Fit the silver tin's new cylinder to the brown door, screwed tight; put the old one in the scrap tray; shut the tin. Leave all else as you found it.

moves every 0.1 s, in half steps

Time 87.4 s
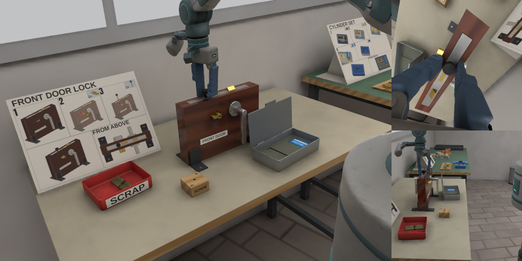C526 R497594505501600500419501559031e541490430

R493498483498372501500
R497496482498372501500
R501498480498372501500
R506498482498372501500
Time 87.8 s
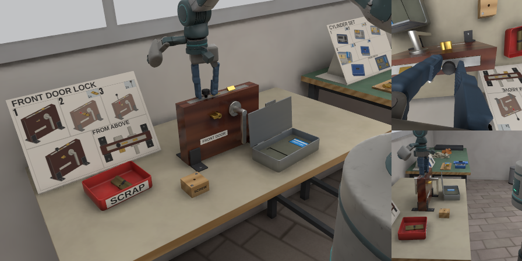C526 R497594501501600501404501473031e541487429

R510496483498372501500
R512496487498372501500
R514498488498372501500
R516498491498372501500
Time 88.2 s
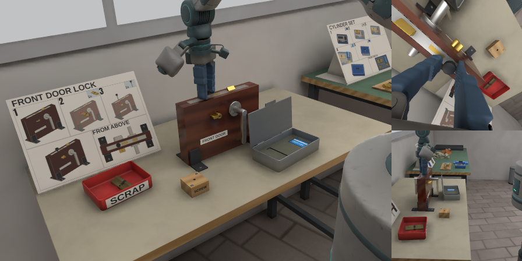C526 R499594499500600501451501413031e542484427

R517496495500372500500
R518496497499372498500
R517498499499372498500
R515498505499372498500
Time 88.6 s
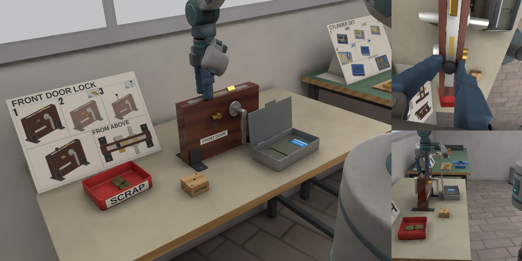C526 R502594499500600501548501412031e544482427

R515496509500372500500
R513496510499372498500
R509498511499374498500
R501498513499372498500
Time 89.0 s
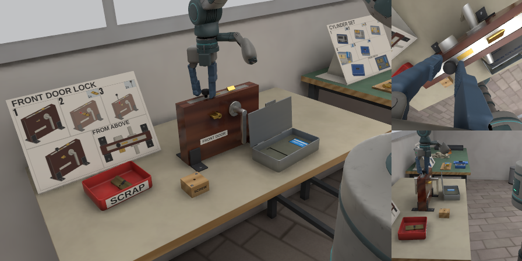C526 R504594502500600500598500482031e545483428

R496498512500380500469
R494496507500422500500
R498498501500468500500
hold
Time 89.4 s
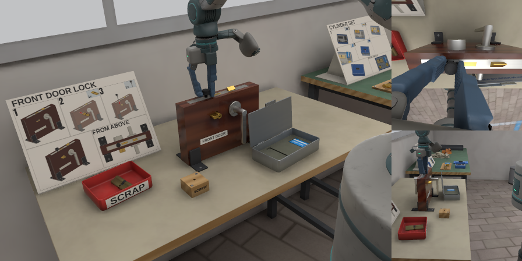C526 R503594503501600500596499529023e545486430

R499498498501510502500
R500498494503552501500
R500498489503598501500
R498498486500624500500
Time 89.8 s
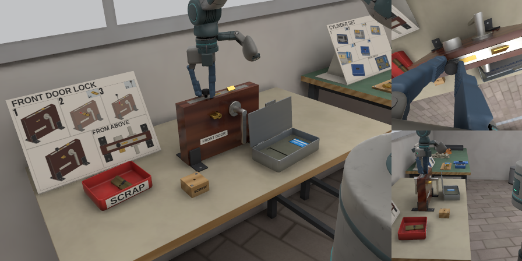C526 R503594502500600501599500485023e545484429

R497498486500628500500
R493498488500628500500
R491498489501630502500
R490498491501630502500
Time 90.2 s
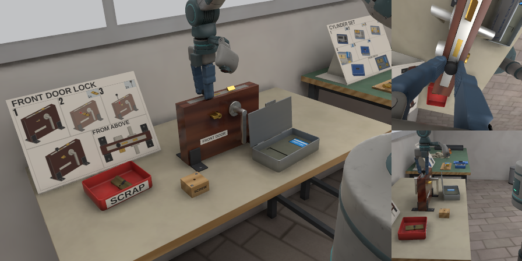C526 R502594500501600501559500419023e544483428

R489498494501628502500
R488498496501628502500
R488498498501628502500
R490498502503628501500
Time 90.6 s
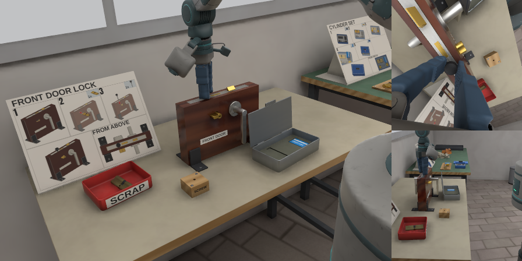C526 R499594500501600500463500407023e542484428

R491498504503628501500
R492498508503628501500
R495498509503628501500
R497498510503628501500
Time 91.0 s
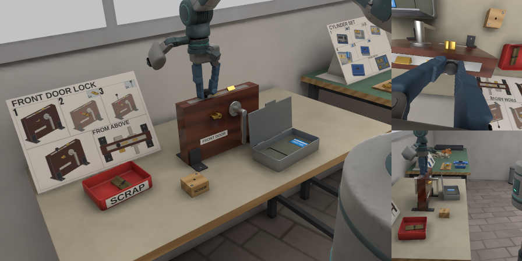C526 R498594502500600499404500471023e542487429

R499498509504628500500
R502498510504628498500
R506498508504628498500
R508498508502628499500
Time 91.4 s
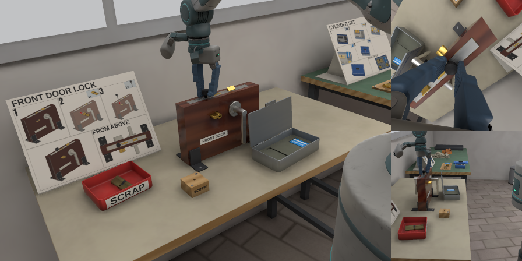C526 R498594504500600500418500557023e542489430

R509498505502628499500
R512498504502628499500
R513498501502628499500
R513498499502628499500
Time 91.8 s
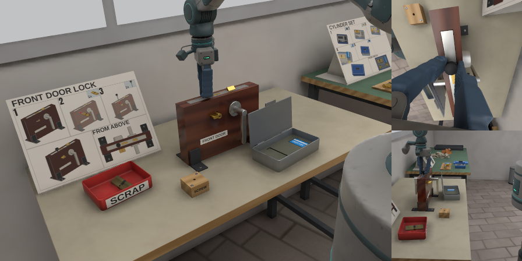C526 R500594505500600500493500600023e543489431

R513498495501628497500
R512496493501628497500
R510496492501620497500
R506496493501578497500
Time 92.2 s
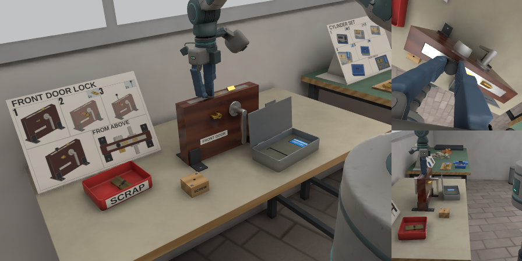C526 R503594505499600500571501570023e544487430

hold
R501496497501504497500
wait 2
R499496498502500499510
R499496498502500499508
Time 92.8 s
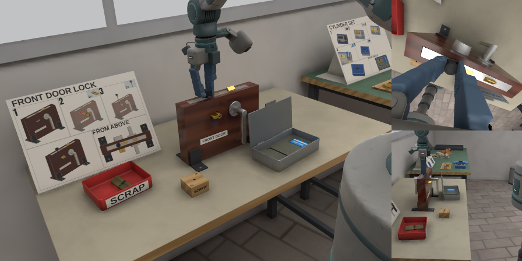C526 R503594504500600500575500566023e544487430

hold
hold
R499498498500472500500
R495498504500424500500
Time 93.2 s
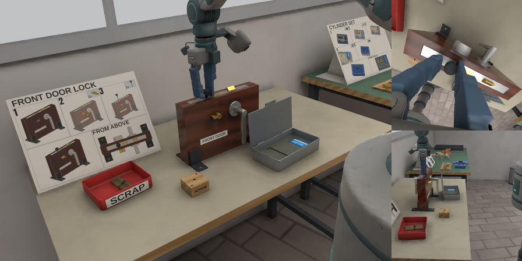C526 R503594505500600500566500575031e544487430

R492498508500388500500
R487498505500374500500
R486498502500372500500
R485498495500370500500
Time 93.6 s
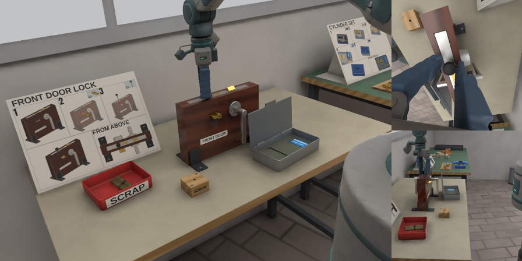C526 R500594506501600500484500599031e543490431

R488496492500372500500
R489496489500372500500
R490496487498372501500
R493498483498372501500
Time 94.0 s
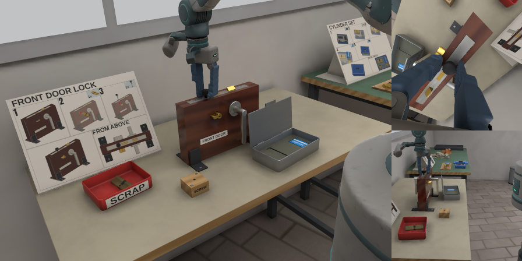C526 R497594504501600500413501549031e541490430

R497498482498372501500
R499496481498372501500
R504498483498372501500
R510498487498372501500
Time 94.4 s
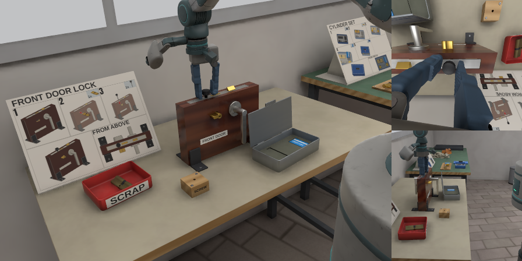C526 R497594501501600501407501462031e541487428

R513498490498400501469
R508496494498446501500
hold
R501496497500500500500
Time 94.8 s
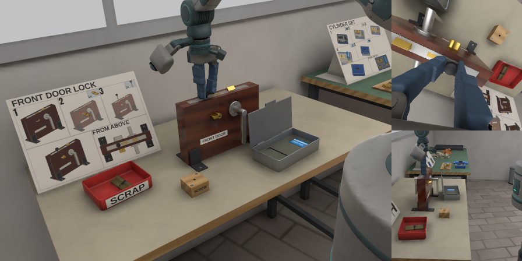C526 R498594501500600500426500432023e542485428

R500496500502528499500
R497498503502576499500
R497498508502614499500
R497498510502626499500
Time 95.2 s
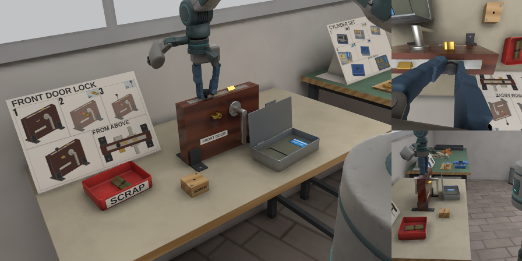C526 R498594502500600500402500482023e542487429

R500498511502628499500
R504498509502628499500
R506498508502628499500
R509498507502628499500
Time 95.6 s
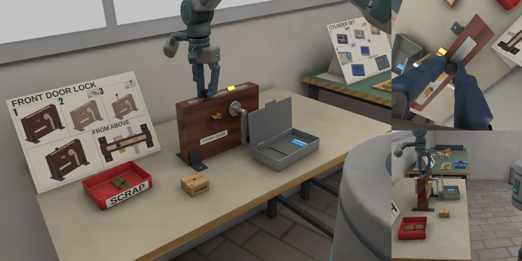C526 R498594504500600500417500556023e542489430

R511496506504630498500
R512498504502630499500
R513498501502602499500
R510498498502556499500
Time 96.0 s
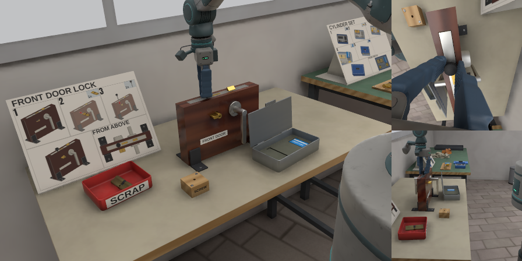C526 R500594506500600500491500600024e543489431

hold
hold
hold
R501496497500500500511
hold
